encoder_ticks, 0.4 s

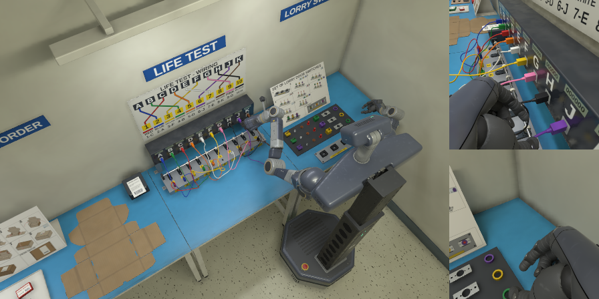R joints 81 23 -17 104 46 -87 16, 395 -504 177, 49 41 -77, 64 -77 0, 12, tips 15 28 124, 15 66 125, 6 44 74, -10 40 67, -21 39 60. L joints -1 58 -35 62 -21 -100 120, 686 171 213, 59 1 -81, -2 -100 -3, 12, tips 15 -28 124, 15 -66 125, 6 -43 74, -10 -41 66, -21 -38 59. Torso joints 600. Base. Camera -358 858 1855, 48 -25 -84, -52 -85 -5
2966,2308,1852,3231,2568,1059,2225,12,15,28,124,15,66,125,6,44,74,-10,40,67,-21,39,60,2038,2702,1649,2754,1811,916,3409,12,15,-28,124,15,-66,125,6,-43,74,-10,-41,66,-21,-38,59,600,0,0,2048

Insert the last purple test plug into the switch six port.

2965,2308,1852,3230,2568,1060,2225,12,15,28,124,15,66,125,6,43,73,-10,40,67,-21,39,59,2206,2496,1600,3146,1872,952,3163,12,15,-28,124,15,-67,125,6,-43,74,-10,-41,66,-21,-39,59,600,0,0,2048
